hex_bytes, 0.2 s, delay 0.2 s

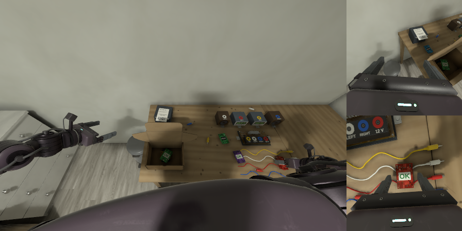R 650 717 190, 3 94 34, 100 0 -10, 72. L -337 503 295, 39 64 66, 86 0 -50, 110. Base. Head -10 53. Camera 1547, 0 80 60, 100 0 0

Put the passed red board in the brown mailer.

7FF7FC7FB8008008005817FD7FD7FD800800800000800800800800800
